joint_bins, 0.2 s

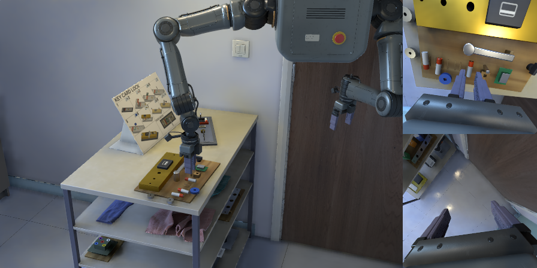R joints -34 6 -20 123 33 -82 127, 235 -176 107, 9 7 -99, 63 -78 1, 94. L joints -42 81 -80 102 34 -17 -31, -151 482 67, 0 0 -100, 95 -31 0, 23. Torso joints 608. Base. Camera -1853 307 1040, 90 7 -43, 7 -100 -1

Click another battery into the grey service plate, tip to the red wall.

128 128 128 128 128 128 128 255 128 128 128 128 128 128 128 62 128 128 128 128
